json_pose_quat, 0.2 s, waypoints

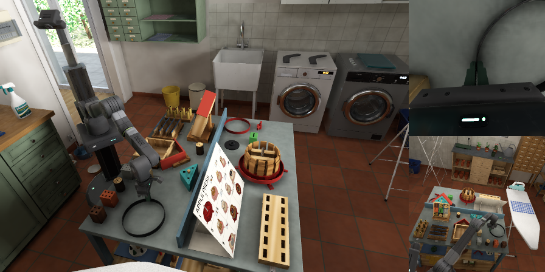R 794 64 24, 0 -1 -100, 81 -58 0, 2. Base. Camera 1627 -90 979, -69 42 -59, 54 84 -4
{"arm": {"position": [0.794, 0.064, 0.024], "rotation": [0.003, 0.890, 0.456, -0.001], "gripper": 0.002}, "base": [0.000, 0.000, 0.000]}

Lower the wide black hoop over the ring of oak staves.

{"arm": {"position": [0.795, 0.064, 0.025], "rotation": [0.002, 0.890, 0.457, 0.001], "gripper": 0.000}}
